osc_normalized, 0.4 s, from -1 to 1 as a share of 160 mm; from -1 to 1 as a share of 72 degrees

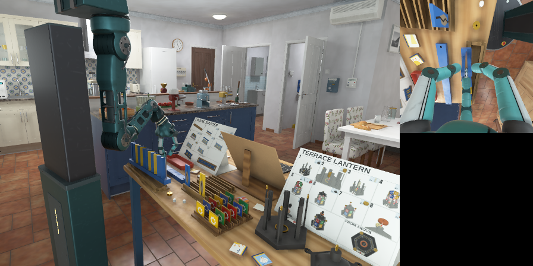R 352 32 186, 0 0 -100, -76 65 0, 26, tips 0 -21 153, 18 10 152, -18 11 152. Base. Camera -419 -825 589, 75 62 -25, 64 -77 2

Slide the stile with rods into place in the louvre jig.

[0.000, 0.000, 0.000, 0.000, 0.000, 0.000, 0.84, 0.000, 0.044, 0.000, -0.038, -0.021, 0.004, 0.041, -0.025, 0.005, 0.000, 0.000, 0.000]
